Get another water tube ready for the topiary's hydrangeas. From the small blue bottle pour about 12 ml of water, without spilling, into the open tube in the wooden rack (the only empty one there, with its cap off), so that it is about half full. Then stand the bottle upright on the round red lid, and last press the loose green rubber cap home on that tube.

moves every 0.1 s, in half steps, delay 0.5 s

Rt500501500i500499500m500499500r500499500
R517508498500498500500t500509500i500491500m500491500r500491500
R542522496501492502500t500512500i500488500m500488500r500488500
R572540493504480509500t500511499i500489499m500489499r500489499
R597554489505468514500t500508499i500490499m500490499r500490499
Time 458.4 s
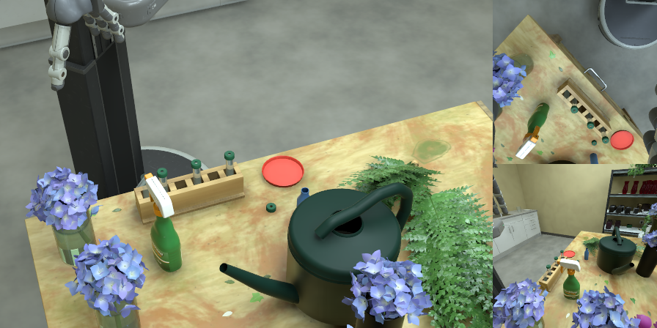C545 R415739572500600500542500591152t500408676i530590678m500590678r470590678e455668662

R612560489504460516500t500507500i500489500m500489500r500489500
R616560490502458517500t500506500i500488500m500488500r500488500
R614560489500458516500t500507500i500488500m500488500r500488500
R614562489500456516500t500508499i500488500m500488500r500488500
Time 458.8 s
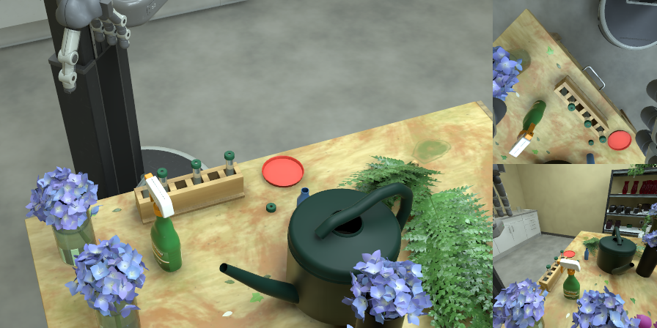C545 R424744571497600501535500594136t500419676i530578678m500578678r470578678e460670663

R614562489498456516500t500508499i500488500m500488500r500488500
R613562491496456516500t500509500i500488500m500488500r500488500e551538519
R613562493496456517500t500510500i500488500m500488500r500488500e549540518
R613562491494456517500t500511500i500488500m500488500r500488500
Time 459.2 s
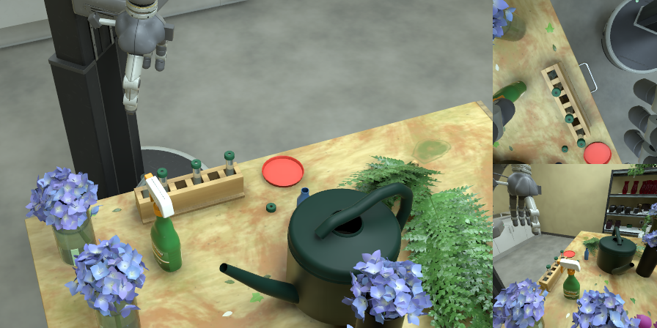C545 R449758568484599500504500600114t500427676i530564678m500564678r470564678e473678665

R613562491492456515500t500511500i500495500m500495500r500495500
R613562493490454514500t500511500i500495500m500495500r500495500
R611562493488452514500t500510500i500496500m500496500r500496500
R613564493486452513500t500512500
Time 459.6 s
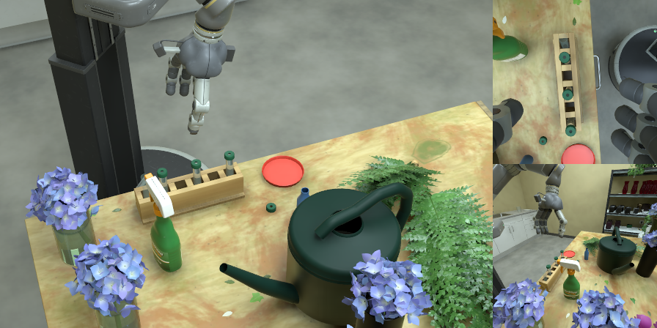C545 R474772566472596491469499595090t500436676i530549678m500549678r470549678e485687669

R609562492484452513500t500503500
R607560494483450512500t500511498i500493499m500493499r500493499
R598556494481450510500t500501500i500499500m500499500r500499500
R588550493482450508500t500510498i500496499m500496499r500496499
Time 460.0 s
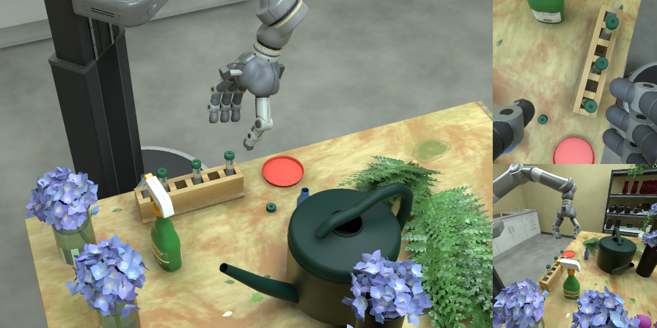C545 R500786564466591474438499578070t500449676i530542678m500542678r470542678e496699674

R565538494484456504500t500501500i500503500m500503500r500503500
R538522497487466503500
R515508500489480501500t500498501
R504500499496492499500
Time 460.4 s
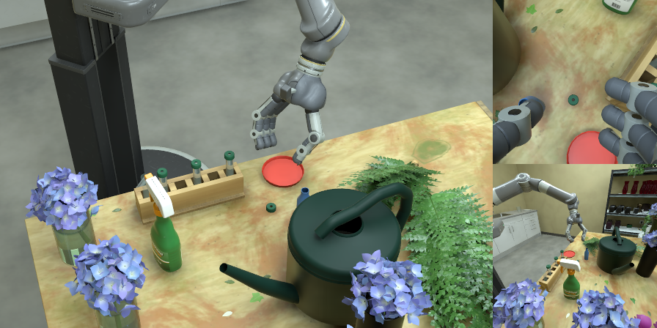C545 R524800562471583452413499550056t500457675i530537678m500537678r470537678e505711681

R499500498
R497500497
hold
hold
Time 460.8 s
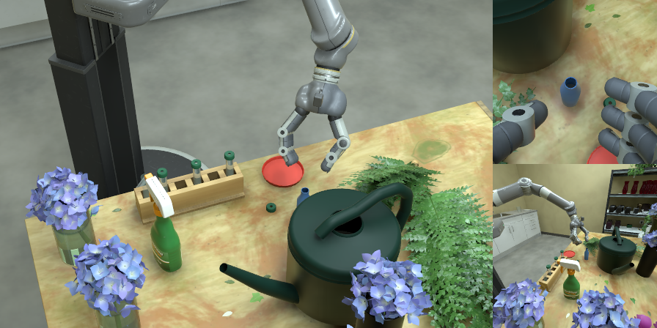C545 R534806562483577438404499526057t500459675i530539678m500539678r470539678e507714687

hold
R499498498
R498498500
hold
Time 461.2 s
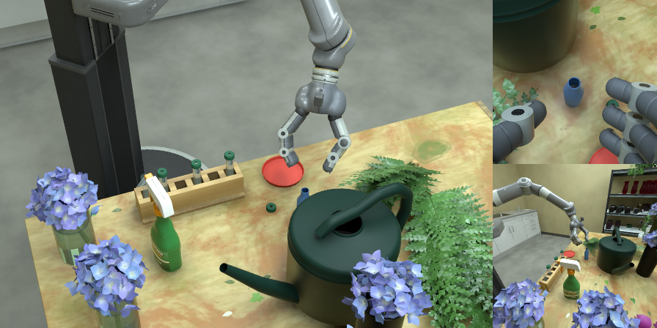C545 R534806562484577438403500525058t500458676i530539678m500539678r470539678e507714687

hold
R499504498t500501500
R497522489t500502499i500499500m500499500r500499500
R493542480t500511498i500495500m500495500r500495500
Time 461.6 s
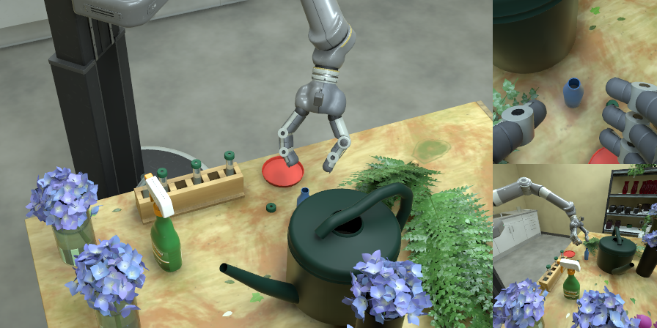C545 R534805561483577438403500526058t500458676i530539678m500539678r470539678e507714686

R491560471t500502500i500500501m500500501r500500501
R492568467t500510498i500495499m500495499r500495499
R491566469t500498501i500499500m500499500r500499500
R492556473t500505500i500496500m500496500r500496500
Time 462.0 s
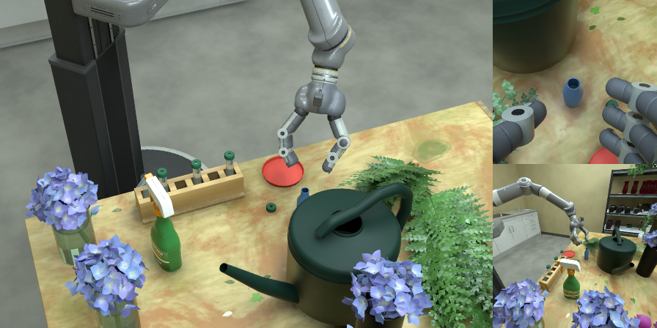C545 R534806561484577438403500526058t500458676i530539678m500539678r470539678e507714686

R495544480t500496502i500500501m500500501r500500501
R494532484t500497501
R498516491i500501500m500501500r500501500
hold
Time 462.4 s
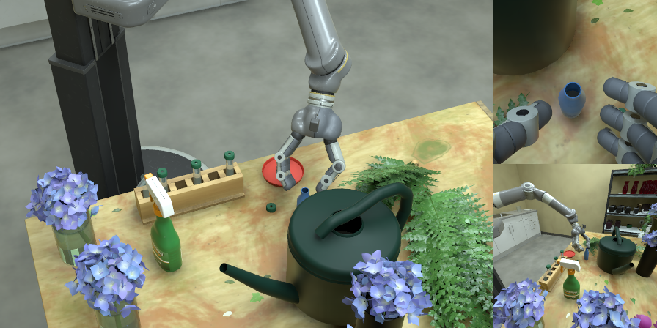C545 R532820554483577438403499526047t500466674i530536678m500536678r470536678e508722680

hold
hold
Rt500504500i500496500m500496500r500496500
Rt500512500i500488500m500488500r500488500
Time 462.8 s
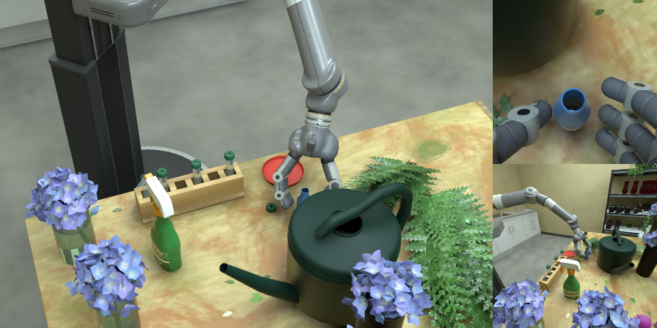C545 R531829550483577438403499526048t500464676i530535678m500535678r470535678e509730674

Rt500507499i500497500m500497500r500497500
Rt500502500i500498500m500498500r500498500
Rt500502500i500499500m500499500r500499500
Rt500512497i500492498m500492498r500492498
Rt500503500i500497500m500497500r500497500
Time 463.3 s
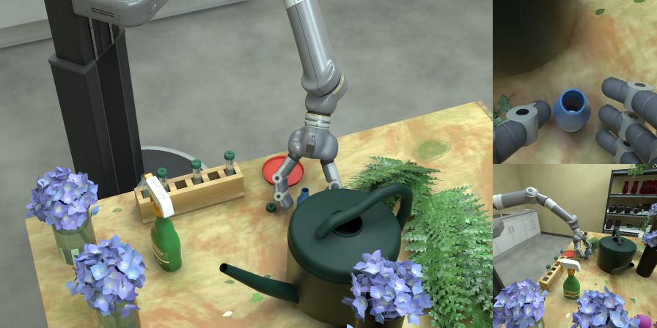C545 R531829550483577438403500526046t500464676i530533678m500533678r470533678e509730674

Rt500504499i500498500m500498500r500498500
Rt500510497i500496499m500493498r500496499
Rt500516494i500492498m500489497r500492498
R500496500t500514495i500494498r500494498
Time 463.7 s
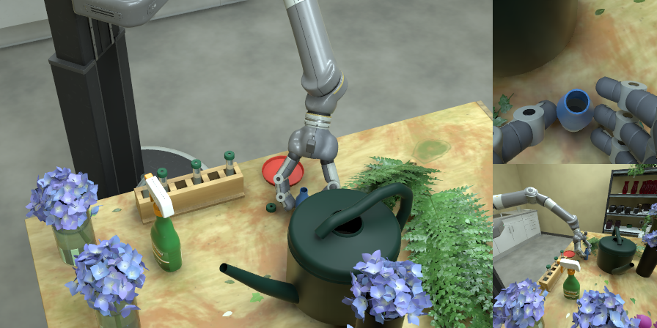C545 R531829550483577438403500526036t500470676i530529678m500529678r470529678e509730674

R498472500t500512496i500495499m500487497r500495499e496478501
R496442499t500508498i500498500m500488497r500498500e490454506
R489412501t500506498i500500501m500488497r500499500e486436513
R479394503t500504499i500502501m500490498r500501500e479422517
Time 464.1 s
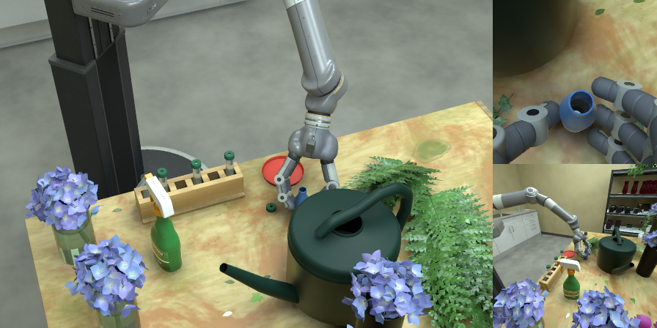C545 R531829550483577438403500526029t500476675i530523677m500528678r470523677e509730674

R457394506504496499500t500503500i500503501m500491498r500502501
R438408509511490499500t500501500i500503501m500492498r500503501
R429428511519482497500t500501500i500503501r500503501e434390486
R433450512528474497500t500499500i500503501m500494499r500503501e419396468
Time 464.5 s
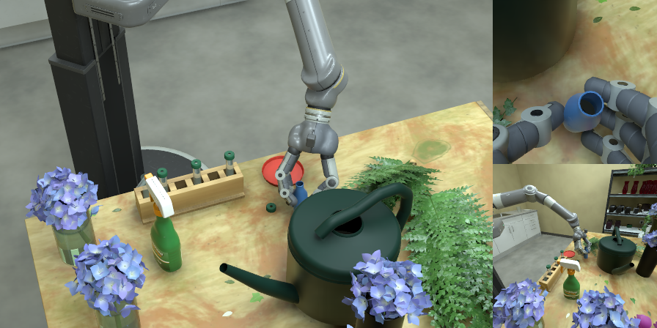C545 R531822550484577438403500525028t500478674i530518676m500529679r470518676e508725675

R433464514532470498500r500503501e403404449
R426466515533466498500i500502500e393414440
R422470514533464500500t500502500i500501500m500495499r500501500e397434441
R421472511533464502500t500504499
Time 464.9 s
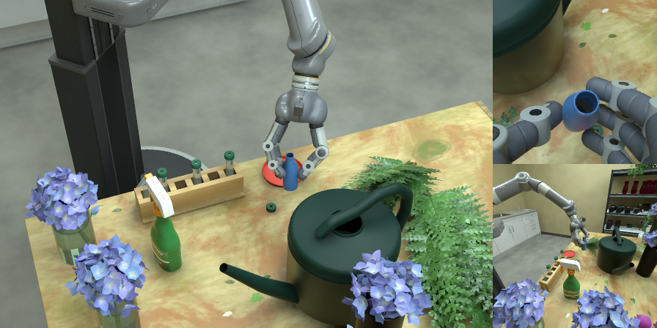C545 R522800551487579440402500522029t500476675i530520677m500529679r470520677e500704677

R421478511532462504500t500505499i500499500m500495499r500499500
R419482509530462505500
R416486506529462509500
R417488504526460511500
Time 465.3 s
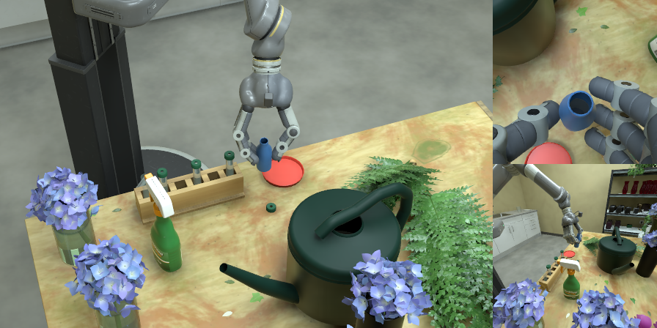C545 R506791555500591458400499499030t500474676i530523678m500527678r470523678e480682667

R415492502524458510500t500502499
R414494499522458512500i500501500m500495499
R416498498519458513500t500501500m500496499r500501500
R420502497516456512500
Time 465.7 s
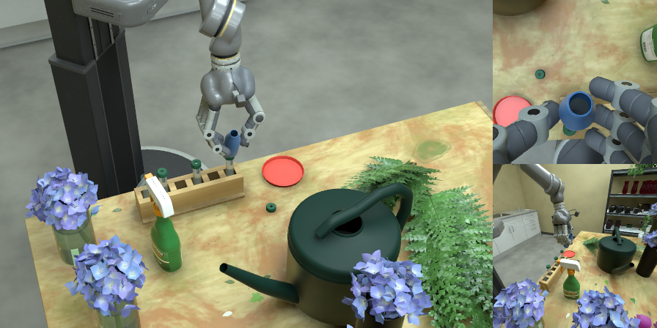C545 R486785558506598483406500467029t500474676i530522678m500527679r470522678e459674655

R421504495513456514500t500502500m500495499
R423506493511456513500t500503499m500496499
R428512490507454512500
R433516489505454512500
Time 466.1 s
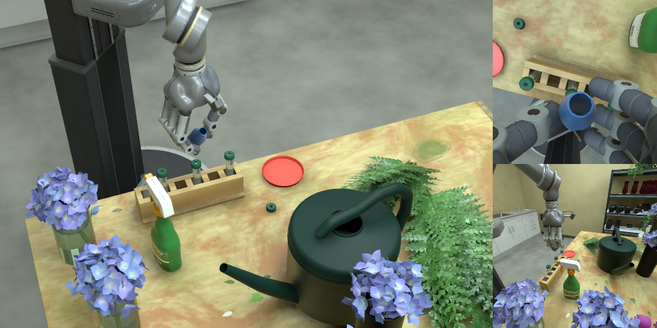C545 R467783559500600500421500438029t500474676i530523678m500526679r470522678e452675647

R439520489504454509500
R443524488502454507500
R450532485500452506500
R456540485500452506500
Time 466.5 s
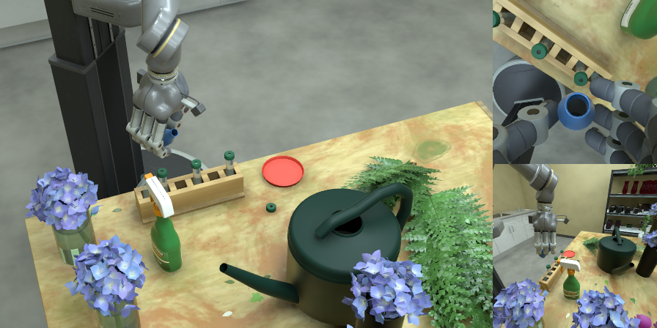C545 R450785557489599507447500415029t500473676i530523678m500526679r470523678e448677642

R470550486499454504500
R477560484498456501500
R487564486500462500500
R494560490500472500500
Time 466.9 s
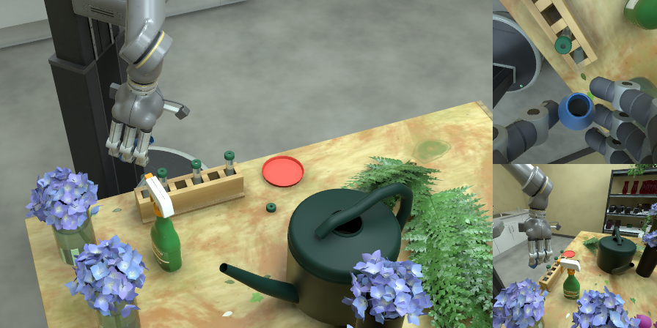C545 R436790554480598504481500402029t500474676i530523678m500526679r470523678e444678640

R499540496498484500500
hold
hold
hold
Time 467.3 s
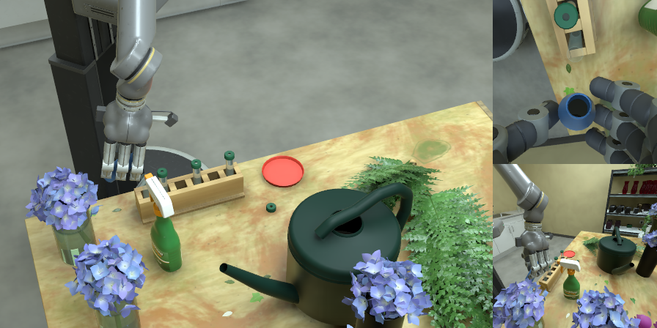C545 R429802551478597497516500401029t500474676i530523678m500526679r470523678e441681635

hold
hold
hold
R502500500
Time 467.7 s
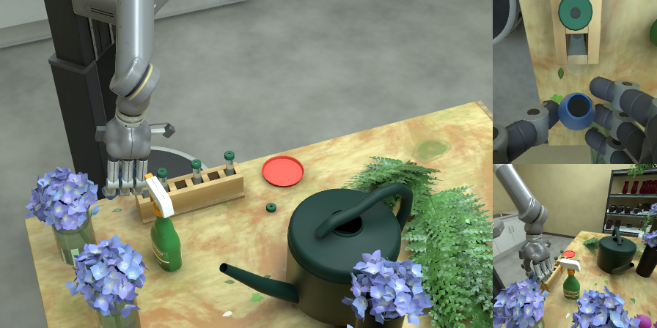C545 R429809550478597494527500404029t500474676i530523678m500526679r470523678e441683633

R502500500
hold
hold
R500500500498500510500
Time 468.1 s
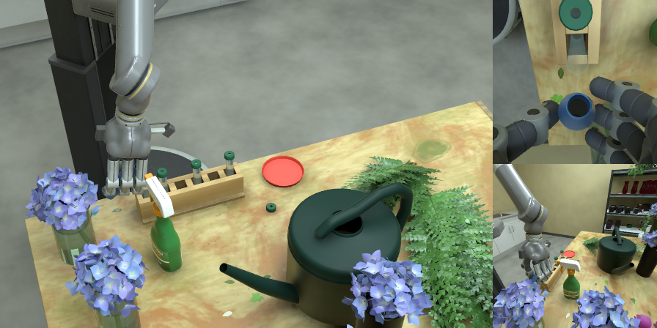C545 R429809550479597494526500404029t500474676i530523678m500526679r470523678e441683634

R502500500496500517500
R503502503494500523500
R501502502493500527500
R501502502493500527500
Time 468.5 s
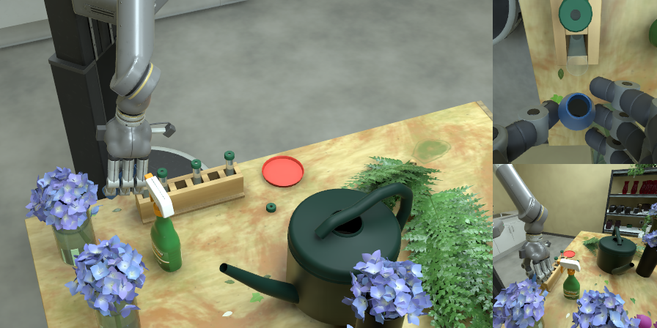C545 R429809550479597494526500404029t500474676i530523678m500526679r470523678e441683634

R504502501493500527500
R504502501493500529500
R506500501493500529500
R504496501492500525500
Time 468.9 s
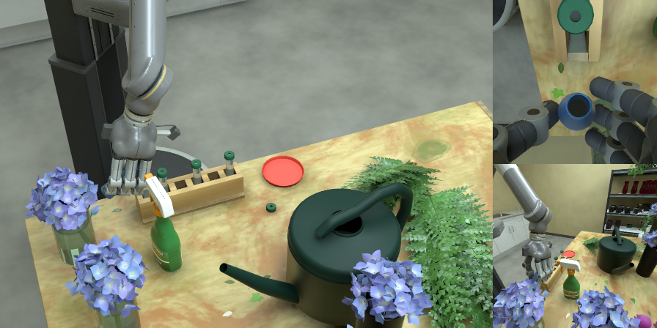C545 R429809550465593491526500404029t500474676i530523678m500526679r470523678e451686636

R501494502492500523500
R500496502495500519500
R502496500496500516500
R502498500
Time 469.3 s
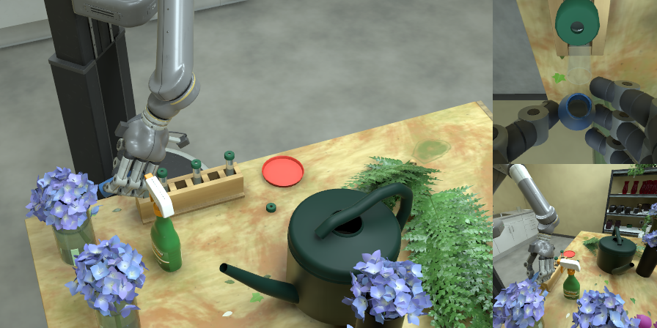C545 R429809550449585487526500403029t500474676i530523678m500526679r470523678e462690637

hold
hold
hold
hold
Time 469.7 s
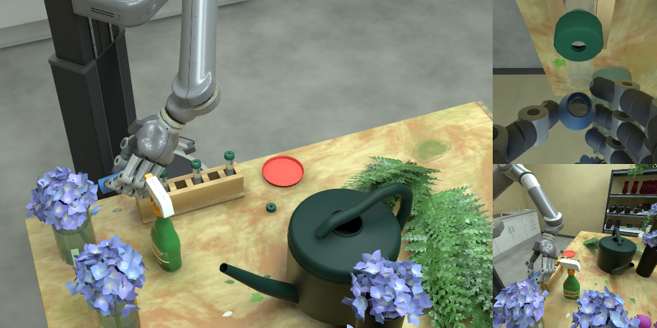C545 R429808550435574482526500403029t500474676i530523678m500526679r470523678e473697641

hold
hold
hold
hold
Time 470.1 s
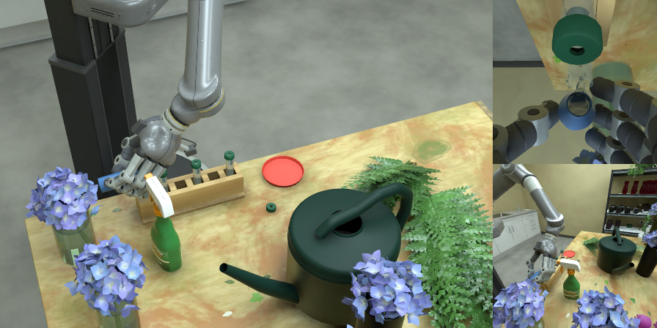C545 R429808550433572482526500403029t500474676i530523678m500526679r470523678e474697641

hold
hold
hold
hold
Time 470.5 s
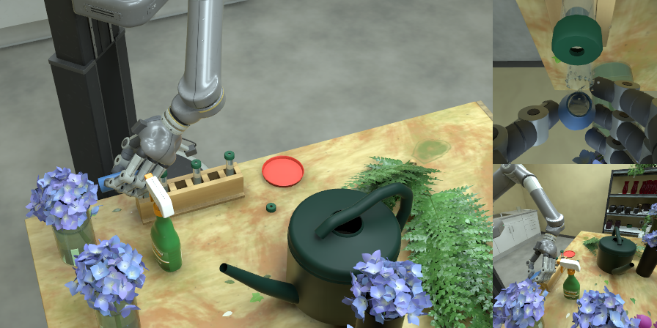C545 R429808550433572482526500403029t500474676i530523678m500526679r470523678e474697641

hold
hold
R500498500499498504500
R500498500498498508500
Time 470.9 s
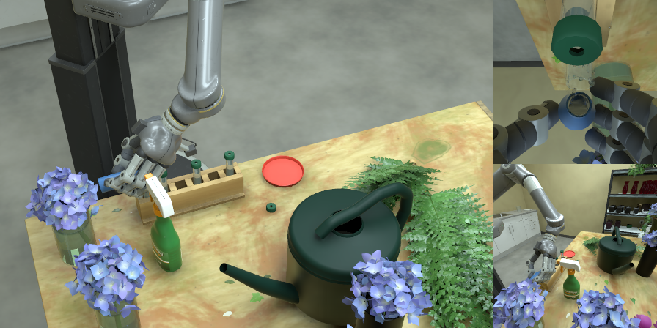C545 R429808550433572482526500403029t500474676i530523678m500526679r470523678e474697641

R502498500498500508500
R502498500499502506500
hold
hold
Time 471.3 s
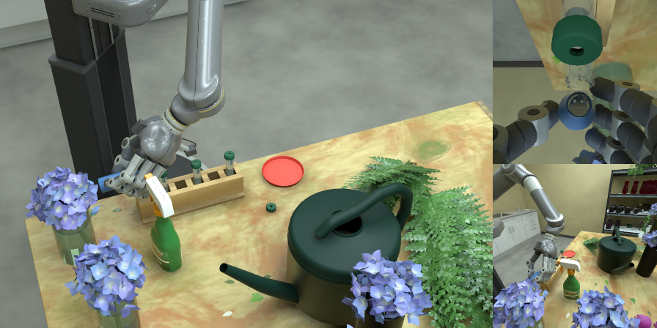C545 R429808550433572482526500403029t500474676i530523678m500526679r470523678e475698641

hold
hold
hold
hold
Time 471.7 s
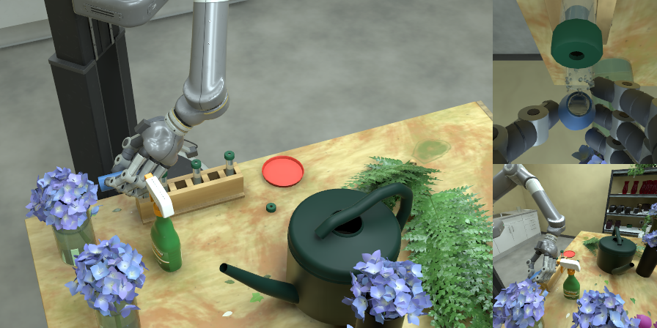C545 R430808550429568481526500403029t500474676i530523678m500526679r470523678e477700642

hold
hold
hold
hold
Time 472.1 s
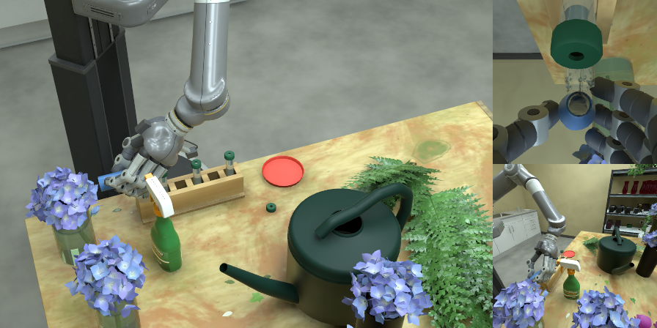C545 R429807550429568481526500403029t500474676i530523678m500526679r470523678e477700642

hold
hold
hold
R500500500500500498500
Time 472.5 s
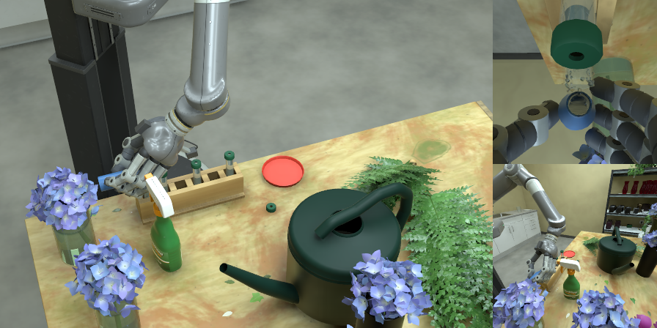C545 R429807550429568481526500403029t500474676i530523678m500526679r470523678e477700642

R500502500502500490500
R498506500504500483500
R496508501506500475500
R496508501509500471500
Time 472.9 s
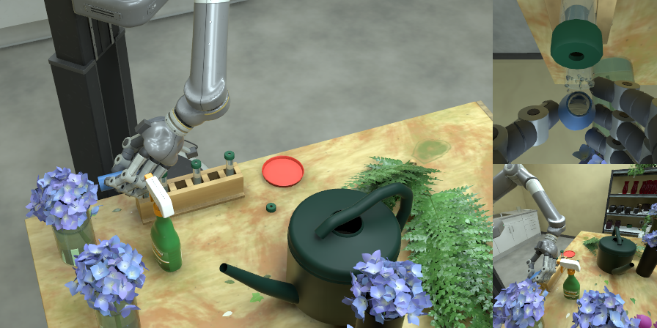C545 R429807550429568481526500403029t500474676i530523678m500526679r470523678e477700642

R498506500508500469500
R498504500508500467500
R500496500508500469500
R504488501507500471500
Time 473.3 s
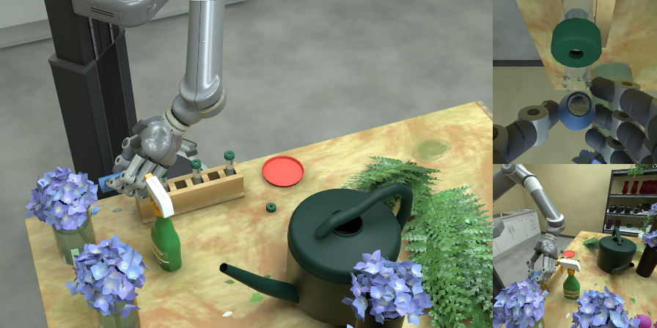C545 R429809550436575483526500403029t500474676i530523678m500526679r470523678e470695640

R506486501507500471500
R506486501507500471500
R506486501507500471500
R506486501507500471500
